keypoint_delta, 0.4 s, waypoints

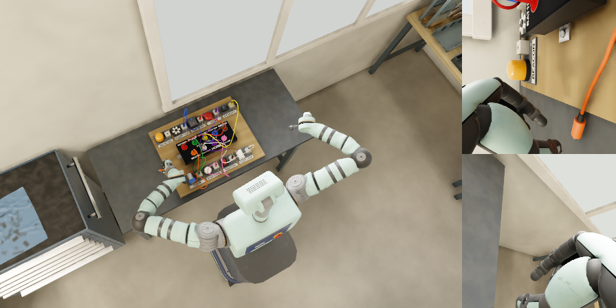R 520 1634 763, 25 97 -5, 21 0 98, 11, tips 13 23 105, 13 56 106, 5 37 62. L -239 1816 553, -56 83 -3, 5 0 -100, 10, tips 13 -23 104, 13 -56 105, 5 -36 62. Base. Camera 2694, 7 94 33, 100 -7 0

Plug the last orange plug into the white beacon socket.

R500500500501500505499500496t500500500i500499499m500500499 L502545501494497508495496499t500500500i500500500m500500499 B500500500
